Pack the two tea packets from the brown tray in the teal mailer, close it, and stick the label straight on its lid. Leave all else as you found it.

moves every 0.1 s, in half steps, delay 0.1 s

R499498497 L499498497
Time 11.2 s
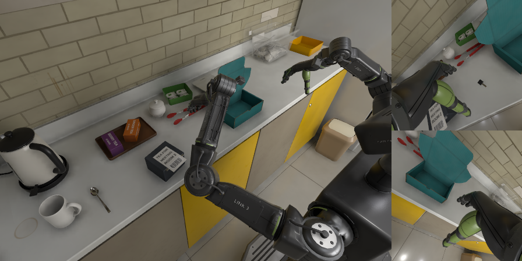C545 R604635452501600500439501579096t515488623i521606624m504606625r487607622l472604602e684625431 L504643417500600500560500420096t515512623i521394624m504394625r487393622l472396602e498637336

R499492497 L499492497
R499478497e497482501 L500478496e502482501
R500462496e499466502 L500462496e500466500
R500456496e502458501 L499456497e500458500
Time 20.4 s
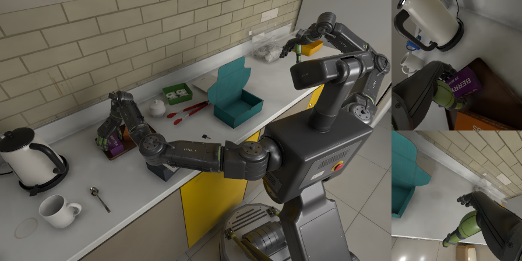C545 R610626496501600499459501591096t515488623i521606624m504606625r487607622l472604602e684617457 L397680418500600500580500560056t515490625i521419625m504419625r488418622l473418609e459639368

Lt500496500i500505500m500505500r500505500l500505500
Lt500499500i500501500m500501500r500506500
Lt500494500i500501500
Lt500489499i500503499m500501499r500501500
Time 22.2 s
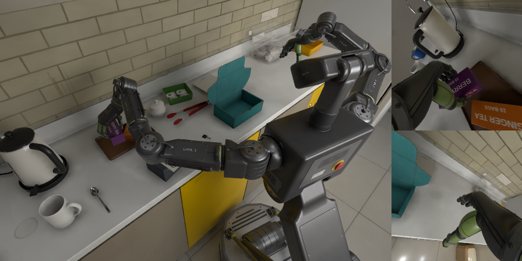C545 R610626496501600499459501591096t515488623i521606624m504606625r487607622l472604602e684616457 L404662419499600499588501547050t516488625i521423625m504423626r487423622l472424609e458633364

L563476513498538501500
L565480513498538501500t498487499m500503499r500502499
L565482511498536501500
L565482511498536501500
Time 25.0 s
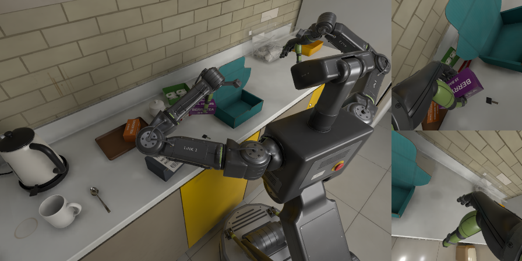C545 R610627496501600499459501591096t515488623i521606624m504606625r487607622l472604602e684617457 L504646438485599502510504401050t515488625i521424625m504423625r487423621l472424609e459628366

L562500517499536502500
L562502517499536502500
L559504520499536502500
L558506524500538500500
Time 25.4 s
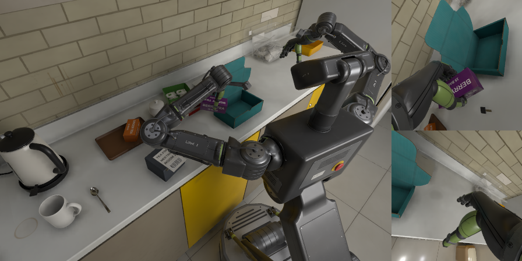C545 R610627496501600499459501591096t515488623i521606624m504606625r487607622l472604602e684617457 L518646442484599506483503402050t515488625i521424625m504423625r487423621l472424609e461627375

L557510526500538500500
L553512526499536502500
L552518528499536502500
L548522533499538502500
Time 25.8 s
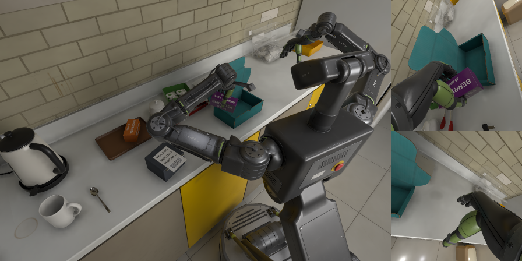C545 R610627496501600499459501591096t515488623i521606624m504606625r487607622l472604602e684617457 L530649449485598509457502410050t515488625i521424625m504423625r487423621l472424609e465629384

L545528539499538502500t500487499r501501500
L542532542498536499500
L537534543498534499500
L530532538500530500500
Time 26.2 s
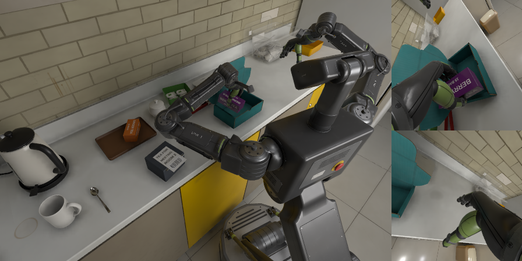C545 R610627496501600499459501591096t515488623i521606624m504606625r487607622l472604602e684617457 L540655458487598512434500425050t515488625i521424625m504423625r488423621l472424609e470634394

L521524527500524500500
L514514517500516500500
L506506506
hold
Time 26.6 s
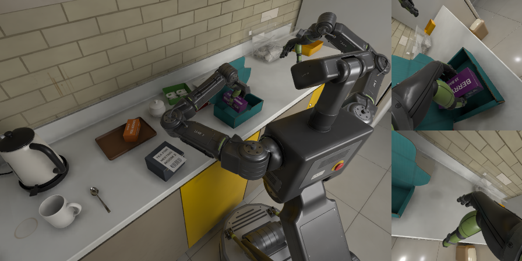C545 R610627496501600499459501591096t515488623i521606624m504606625r487607622l472604602e684617457 L544660464489599513423499437050t515488625i521424625m504423625r488423621l472424609e474638399

hold
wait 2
L497498497
L495498496
hold
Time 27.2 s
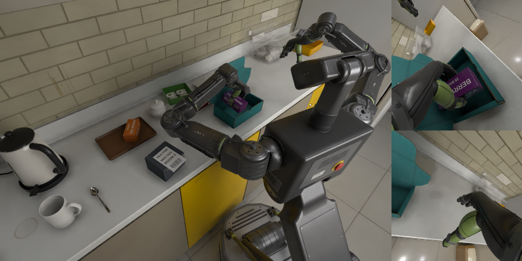C545 R610627496501600499459501591096t515488623i521606624m504606625r487607622l472604602e684617457 L544660464489598513423500436050t515488625i521424625m504423625r488423621l472424609e474638399

hold
hold
L498516501
L494538505
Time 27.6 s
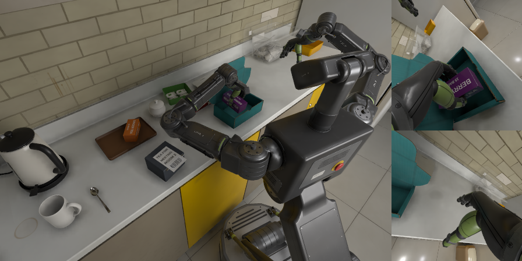C545 R610627496501600499459501591096t515488623i521606624m504606625r487607622l472604602e684617457 L544661464489598513423500436050t515488625i521424625m504423625r488423621l472424609e473638399

L492554506e495526490
L493556504e493526488
L496550501
L498544499
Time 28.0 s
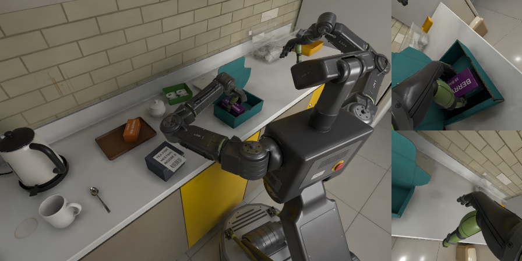C545 R610627496501600499459501591096t515488623i521606624m504606625r487607622l472604602e684617457 L542672465489599513423500436050t515488625i521424625m504423625r488423621l472424609e473643397

L498534499
L499524498t500490499i500504500m500502500r500501500l501501500
L499512498t500497500i500501500m500501500
Lt500501500i500499500m500499500r500499500l500499500
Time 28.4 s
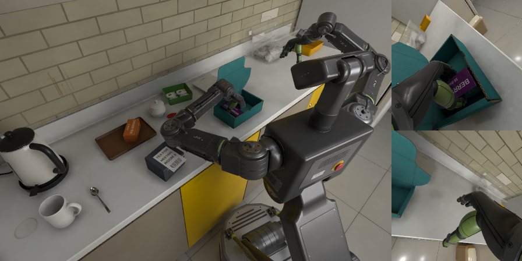C545 R610627496501600499459501591096t515488623i521606624m504606625r487607622l472604602e684617457 L542679465489598513423500436050t515488625i521423625m504423626r488423622l473424609e472647396

Lt500503500i500497500m500497500r500497500l500497500
Lt500504500i500495500m500495500r500495500l499494500
hold
Lt500501500i500497500m500496500r500496500l500495500
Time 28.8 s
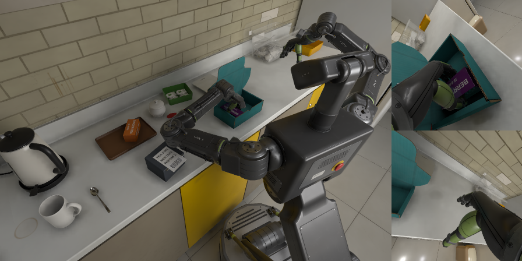C545 R610627496501600499459501591096t515488623i521606624m504606625r487607622l472604602e684617457 L542680465489598513423500436058t515492625i521419625m504419626r488419622l472420609e472648396

Lt500499500i500498500r500497500
Lt500498500l500497500
Ll500497500
Ll500498500
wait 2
L499476498
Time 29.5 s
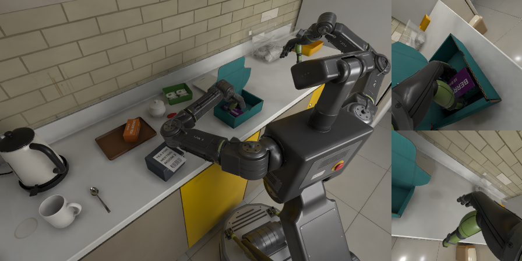C545 R610627496501600499459501591096t515488623i521606624m504606625r487607622l472604602e684617457 L542679465489598513423500436060t515491625i521417625m504416626r488416622l472413609e472648396

L499452498
L498428493502498499500
L493418483500494500500t500506499i500493500m500494499r500493500l500494499
L479424458499482502500t500507499i500492500m500493499r500492500l500493499
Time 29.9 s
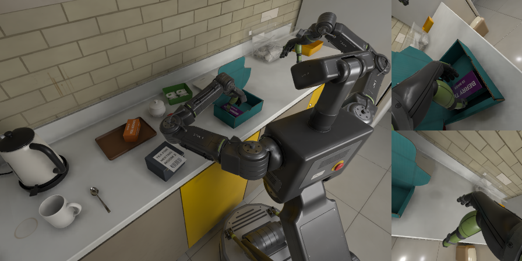C545 R610627496501600499459501591096t515488623i521606624m504606625r487607622l472604602e684617457 L542669465489598514424500436060t515491625i521416625m504416626r488416622l472413609e472644397

L463440435498470501500t500506500m500494500
L454454425498464501500
L450460431498462501500e469464445
L447468440498460501500
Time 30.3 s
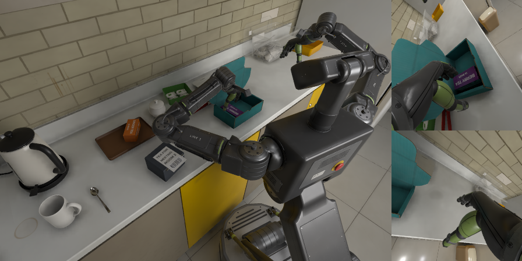C545 R610627496501600499459501591096t515488623i521606624m504606625r487607622l472604602e684617457 L534657452485598510439499420074t515498624i521409625m504409625r488408622l473408608e467636390

L445472448497460503500
L442476455497462503500
L440480463498462501500
L438484469498462501500
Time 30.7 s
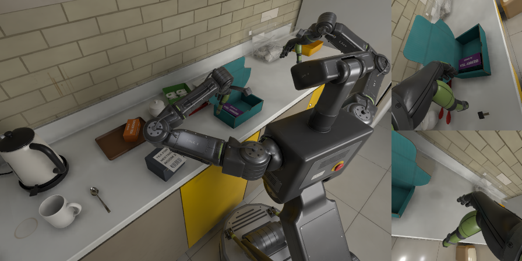C545 R610627496501600499459501591096t515488623i521606624m504606625r487607622l472604602e684617457 L522651441482598503465497406074t515498625i521409625m504409625r488408622l473408608e462630379

L437488475498464501500
L433492480498462501500
L432494484499462504500
L433496488499462504500
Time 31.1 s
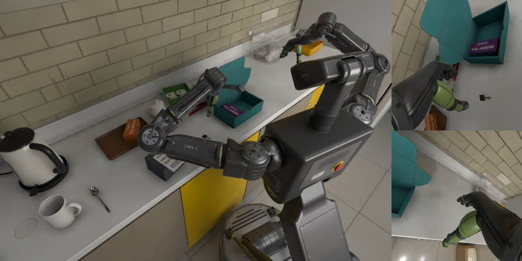C545 R610627496501600499459501591096t515488623i521606624m504606625r487607622l472604602e684617457 L507649436481598496493495400074t515498625i521409625m504409625r488408622l473408608e460629369

L432500490499462502500
L429502493499462502500
L428504495499462504500
L427506499499462504500e497500482
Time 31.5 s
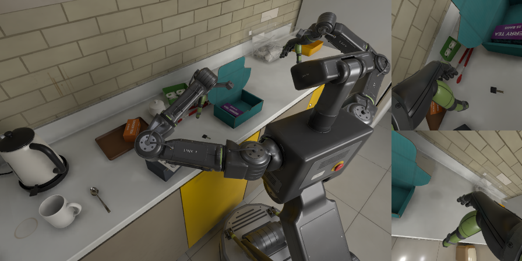C545 R610627496501600499459501591096t515488623i521606624m504606625r487607622l472604602e684617457 L492649435482598490521494402074t515498625i521409625m504409625r488408622l473408608e458629363

L427508501499462502500e498500485
L426510503499462502500e499500489
L428512503499462502500
L427510505501462504500
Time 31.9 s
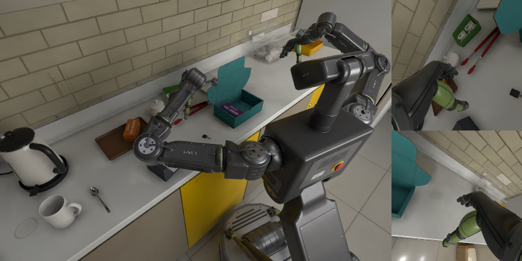C545 R610627496501600499459501591096t515488623i521606624m504606625r487607622l472604602e684617457 L476652435484597484548494412074t515498625i521409625m504409625r488408622l473408608e458629360

L425514506501462504500
L425514506501462502500
L427514507501462502500
L427514507501464504500
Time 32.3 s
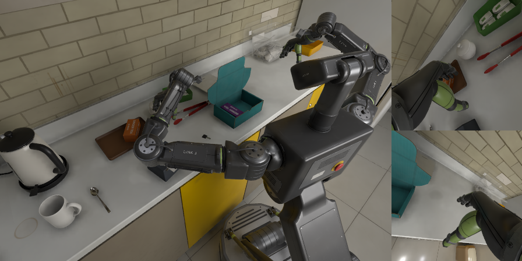C545 R610627496501600499459501591096t515488623i521606624m504606625r487607622l472604602e684617457 L460655437488597481571495430074t515498625i521409625m504409625r488408622l473408608e458631360

L425514506501464504500
L427514507501462502500
L427514507501462502500
L425514506501462504500
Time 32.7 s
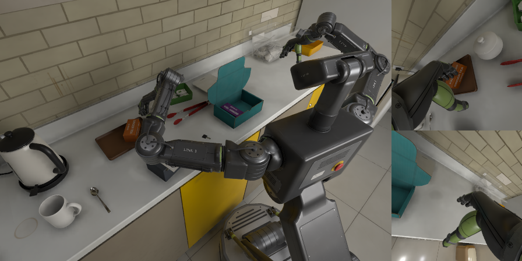C545 R610627496501600499459501591096t515488623i521606624m504606625r487607622l472604602e684617457 L444659439492597478588496452074t515498625i521409625m504409625r488408622l473408608e458632364

L427512505501462504500e506494527
L428510503501462502500
L428508503501462502500
L433508501501466504500
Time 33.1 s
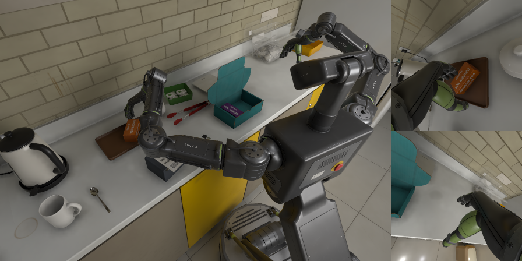C545 R610627496501600499459501591096t515488623i521606624m504606625r487607622l472604602e684617457 L428662440497597476598498479074t515498625i521409625m504409625r488408622l473408608e459631370

L440508498501468504500
L454504499501476502500
L471502500499484502500
L485498500
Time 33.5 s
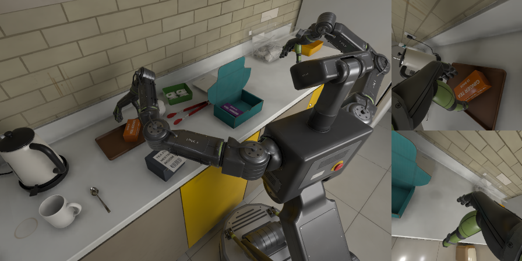C545 R610627496501600499459501591096t515488623i521606624m504606625r487607622l472604602e684617457 L416663440501597476600499500074t515498625i521409625m504409625r488408622l473408608e462631378

hold
hold
L503498497
hold
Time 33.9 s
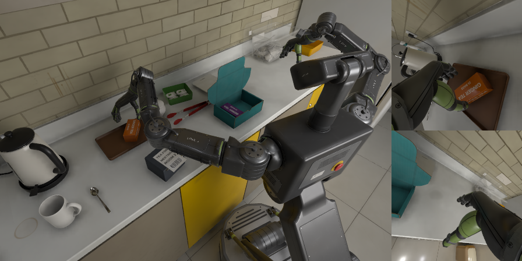C545 R610626496501600499459501591096t515488623i521606624m504606625r487607622l472604602e684617457 L415663441501597476600500502074t515498625i521409625m504409625r488408622l473408608e463631380

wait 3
L502498499
L504498499
hold
hold
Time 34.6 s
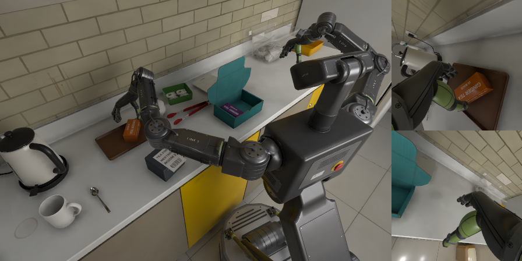C545 R610627496501600499459501591096t515488623i521606624m504606625r487607622l472604602e684617457 L416664440501597476600500502074t515498625i521409625m504409625r488408622l473408608e463631380

hold
L502512499
L503528497
L504538495
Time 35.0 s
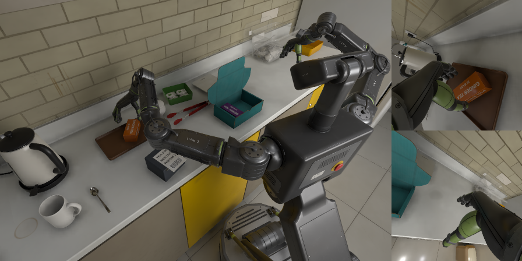C545 R610627496501600499459501591096t515488623i521606624m504606625r487607622l472604602e684617457 L416666441501597476600500501074t515498625i521409625m504409625r488408622l473408608e462632380

L503540497
L502542499
L501538498
L501532498
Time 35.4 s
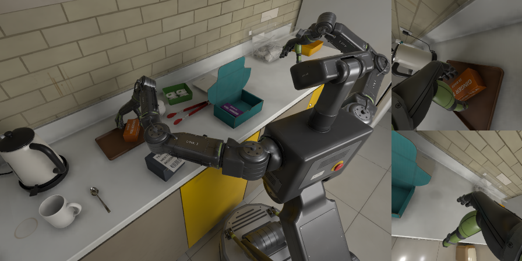C545 R610627496501600499459501591096t515488623i521606624m504606625r487607622l472604602e684617457 L416675440501597476600500501074t515498625i521409625m504409625r488408622l473408608e462636378

L501526498
hold
L502502499
L502498499
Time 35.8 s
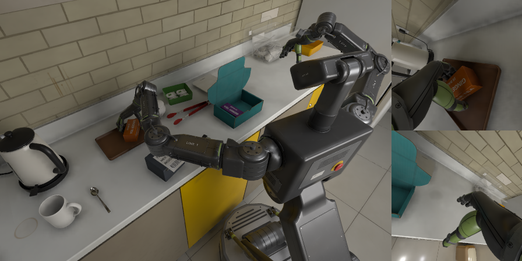C545 R610627496501600499459501591096t515488623i521606624m504606625r487607622l472604602e684617457 L416680440501597476600500502074t515498625i521409625m504409625r488408622l473408608e462638378

Lt500496500i500506500m500505500r500505500l500506501
Ll500506501
Lt500496500i500506500m500505500r500505500l500504500
Lt500496500i500505500m500505500r500505500l499499499
Lt500496500i500505500m500505500r500505500l499497498
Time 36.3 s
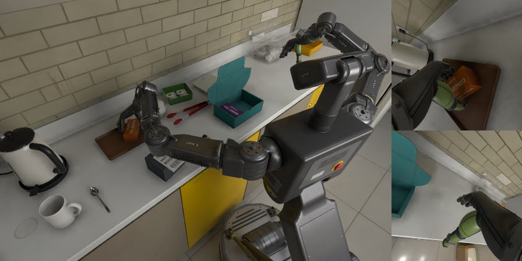C545 R610627496501600499459501591096t515488623i521606624m504606625r487607622l472604602e684617457 L416680440501597476600500501065t515494625i521415625m504413625r488413622l474417611e462639378

Lt500496500i500505500m500505500r500505500l499493498
Lt500496500i500505500m500505500r500505500l499492498
Lt500496500i500505500m500505500r500505500
Lt500496500i500505500m500505500r499505500
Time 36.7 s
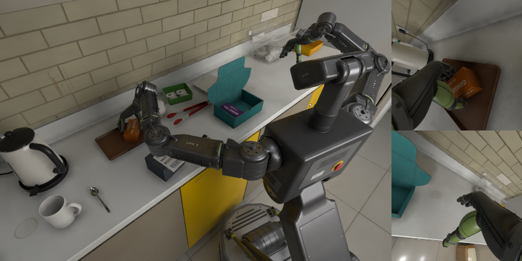C545 R610627496501600499459501591096t515488623i521606624m504606625r487607622l472604602e684617457 L416680440501597476600500501055t515490625i521421625m504420626r488419622l473414610e462639378

Lt500499500i500501500m500501500r499506500
Lt500494500i500501500r500505500
Lt500489499i500503499m500501499r500501500
Lt500486499i500505500m500503499r501501500
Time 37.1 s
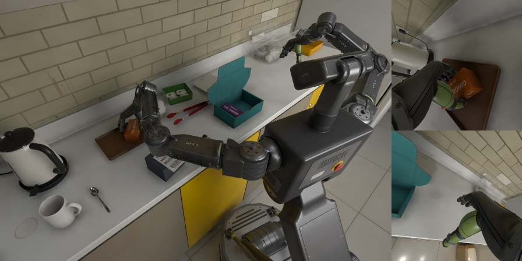C545 R610627496501600499459501591096t515488623i521606624m504606625r487607622l472604602e684617457 L416680440501597476600500501053t516490625i521423625m504422626r487424622l472410609e462638378

hold
Li500507499m500504499
Lt499488499
Lr500502499
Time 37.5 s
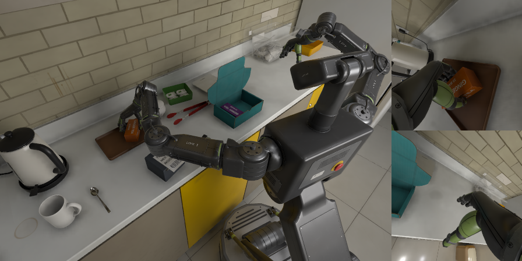C545 R610627496501600499459501591096t515488623i521606624m504606625r487607622l472604602e684617457 L416680440501597476600500501050t516488625i521423625m504422625r488422622l472410609e462638378

hold
hold
L501474498
L502452499
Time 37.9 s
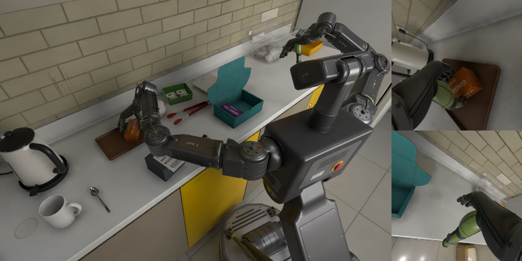C545 R610627496501600499459501591096t515488623i521606624m504606625r487607622l472604602e684617457 L416679440501597476600500501050t515488625i521423625m504422625r488422621l472410609e462639378

Re499502502 L509434498502502501500e499468502
L519430499501506502500
L542442498499518502500
L567462499500530500500
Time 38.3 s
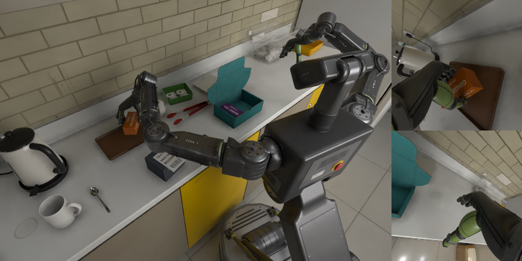C545 R610626496501600499459501591096t515488623i521606624m504606625r487607622l472604602e684617457 L419666441499597477600501498050t515488625i521423625m504422625r488422621l472410609e462633377

L580474499500536500500
L587478497500538500500
L589478496500538500500
L588476493498538499500e495492475
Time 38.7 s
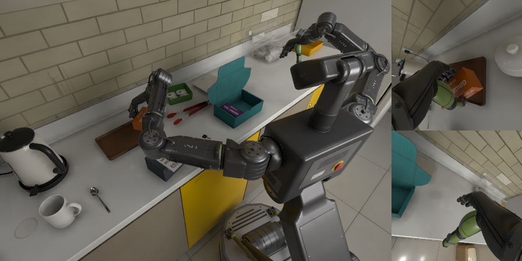C545 R610627496501600499459501591096t515488623i521606624m504606625r487607622l472604602e684617457 L436661440492597478596501472050t515488625i521423625m504422625r488422621l472410609e459633370

L588472491498538499500e496486478
L589472489500538500500
L591472490500540500500
L590470492501538498500
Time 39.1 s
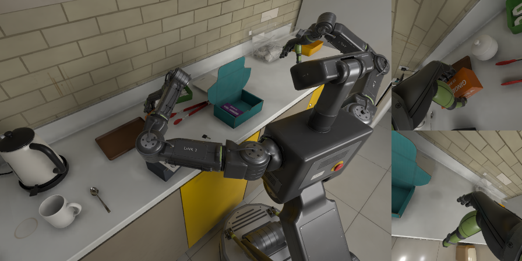C545 R610627496501600499459501591096t515488623i521606624m504606625r487607622l472604602e684617457 L454656439485597481584502446050t515488625i521423625m504422625r488422621l472410609e458631365

L590472492501538498500
L588474493500538500500
L588476493500540500500e503474503
L587478495500538500500e505466506
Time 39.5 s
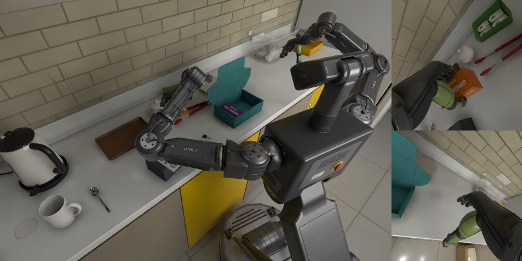C545 R610627496501600499459501591096t515488623i521606624m504606625r487607622l472604602e683617457 L473650437480597486565503424050t515488625i521423625m504422625r488422621l472410609e458629364

L585478496500538500500
L584482500498538499500
L582484504499538498500
L582488506501538498500
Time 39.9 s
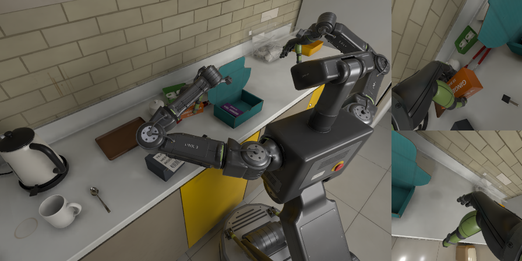C545 R610627496501600499459501591096t515488623i521606624m504606625r487607622l472604602e684617457 L491646437476597492541502409050t515488625i521423625m504422625r488422621l472410609e460624367

L581492508500538500500
L580496512500538500500
L576498517500538500500
L575502521500538500500
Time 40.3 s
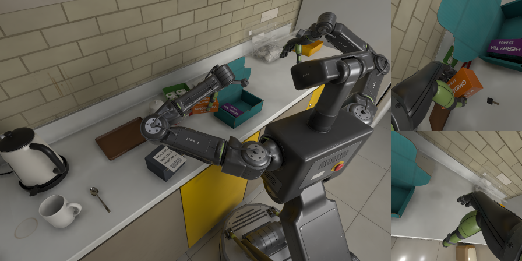C545 R610627496501600499459501591096t515488623i521606624m504606625r487607622l472604602e684617457 L508645440475597499514502401050t515488625i521423625m504422625r488422621l472410609e462622375

L575506523498538499500
L572508526498538499500e518500543
L570512532500538500500e519500541
L569514535500538500500e522510546
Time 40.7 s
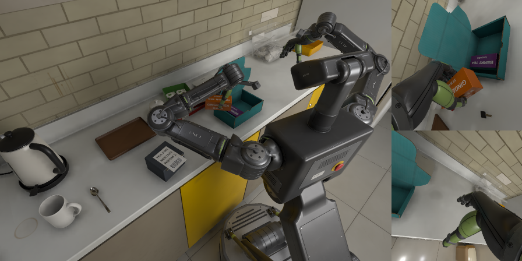C545 R610627496501600499459501591096t515488623i521606624m504606625r487607622l472604602e684617457 L524647446475597505485501401050t515488625i521423625m504422625r488422621l472410609e466622385

L566520539500538500500e523526549
L564522543501538498500e529532550
L561524546501538498500
L560526550500538500500
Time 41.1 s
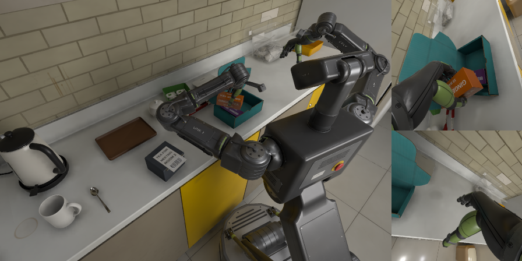C545 R610627496501600499459501591096t515488623i521606624m504606625r487607622l472604602e684617457 L539652456477597511458501409050t515488625i521423625m504422625r488422621l472410609e472626396

L557530553500538500500
L555530554500538500500
L548530554501536498500
L543528551501532498500
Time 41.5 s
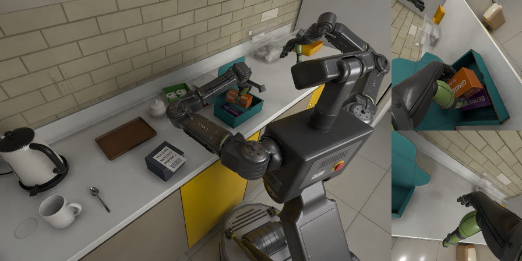C545 R610627496501600499459501591096t515488623i521606624m504606625r487607622l472604602e684617457 L551658468481597516434500425050t515488625i521423625m504422625r488422621l472410609e479632406

L533522537500524500500
L520512523500516500500
L508504509
L502500501
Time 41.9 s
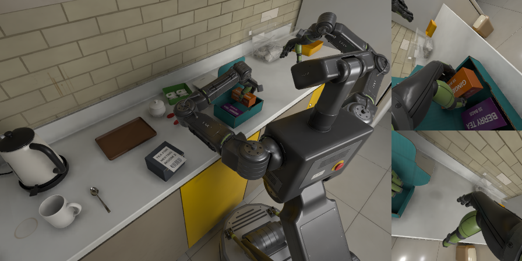C545 R610627496501600499459501591096t515488623i521606624m504606625r487607622l472604602e684617457 L558663476484597519423499436050t515488625i521423625m504422625r488422621l472410609e485636411

hold
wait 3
L497496497
hold
L497498495500502500500
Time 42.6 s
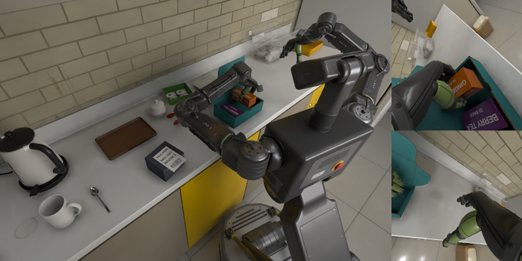C545 R610627496501600499459501591096t515488623i521606624m504606625r487607622l472604602e684617457 L558663476484597519423500436050t515488625i521423625m504422625r488422621l472410609e485636412

hold
hold
L499496498
L498506499t499488498i499506499m500503500r501502500
L497524503
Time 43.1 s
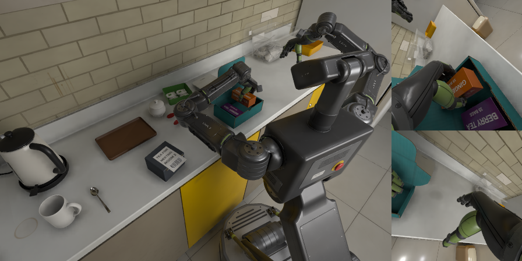C545 R610627496501600499459501591096t515488623i521606624m504606625r487607622l472604602e684617457 L558663476484597519423500437050t515488625i521423625m504422625r488422621l472410609e485636411

L496540505501500498500
L496550505
L497548503
L496542499
